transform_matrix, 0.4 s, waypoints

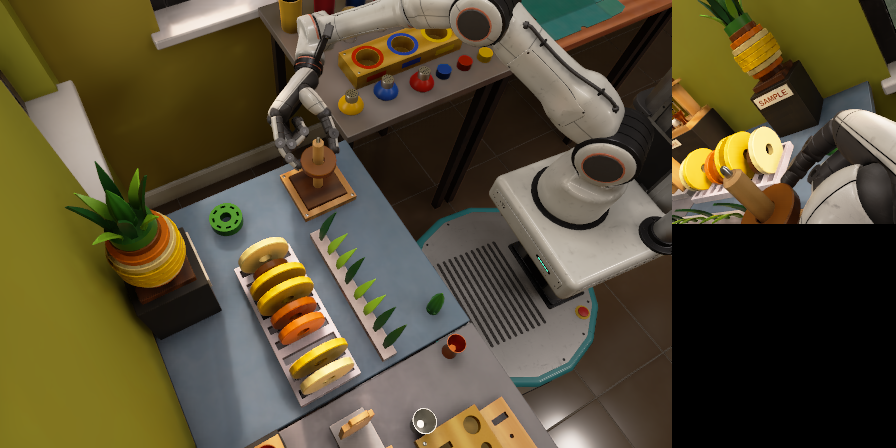R 553 -287 113, -10 92 -37, 100 9 -3, 44, tips 22 22 177, 21 111 178, 9 64 89, -14 61 79, -31 60 72. Base. Camera 793 313 982, -22 -43 -88, -92 39 4
matrix: -0.002 0.995 -0.097 0.553 0.376 0.090 0.922 -0.287 0.926 -0.035 -0.375 0.113; gripper: 0.044; thumb: 0.022 0.022 0.177; index: 0.021 0.111 0.178; middle: 0.009 0.064 0.089; ring: -0.014 0.061 0.079; little: -0.031 0.060 0.072
base: 0.000 0.000 0.000

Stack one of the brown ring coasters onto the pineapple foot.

matrix: -0.002 0.996 -0.089 0.554 0.433 0.081 0.898 -0.286 0.901 -0.037 -0.432 0.054; gripper: 0.029; thumb: 0.023 0.043 0.173; index: 0.024 0.090 0.175; middle: 0.009 0.063 0.090; ring: -0.015 0.060 0.080; little: -0.031 0.059 0.072
